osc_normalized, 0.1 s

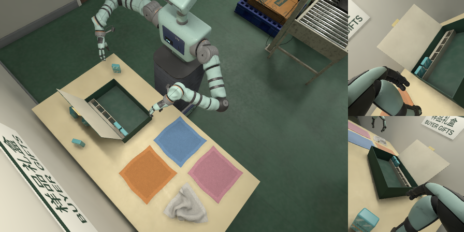R 425 -309 174, 1 21 -98, 81 58 13, 81, tips 13 -10 103, 18 89 104, 3 90 105. L 496 242 203, 17 -4 -99, -95 25 -17, 43, tips 13 -11 104, 18 -67 105, 3 -67 105. Base. Camera 832 601 1257, -34 -23 -91, -69 72 7

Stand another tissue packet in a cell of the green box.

[-0.015, 0.035, -0.070, 0.035, -0.044, 0.021, -1.00, 0.000, 0.000, 0.000, 0.000, 0.000, 0.000, 0.000, 0.000, 0.000, 0.000, 0.000, 0.000, 0.000, 0.000, 0.000, -0.08, 0.000, 0.000, 0.000, 0.000, 0.000, 0.000, 0.000, 0.000, 0.000, 0.000, 0.000, 0.000]
